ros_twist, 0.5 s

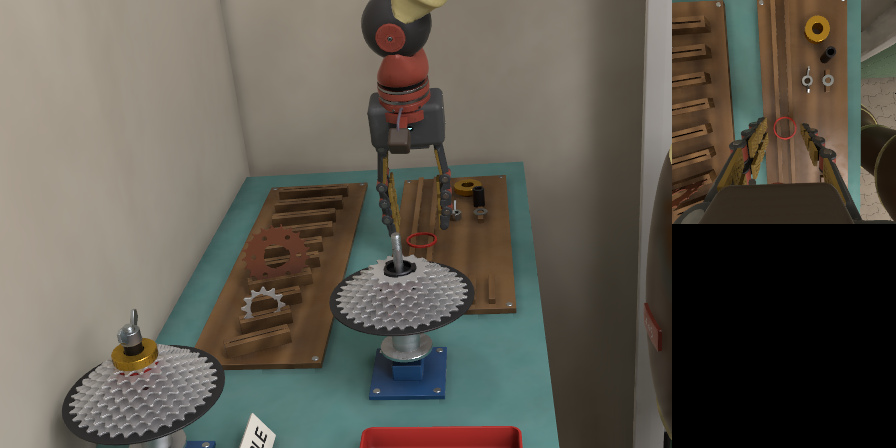R 446 -244 48, -2 -17 -98, -100 9 1, 54. Base. Camera 446 867 577, 9 -90 -43, -99 -4 -12

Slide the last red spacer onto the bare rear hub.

twist: {linear: {x: -0.005, y: 0.004, z: -0.039}, angular: {x: 0.00, y: 0.00, z: 0.00}}
gripper: {position: 0.054}
cmd_vel: {linear: {x: 0.000, y: 0.000}, angular: {z: 0.000}}
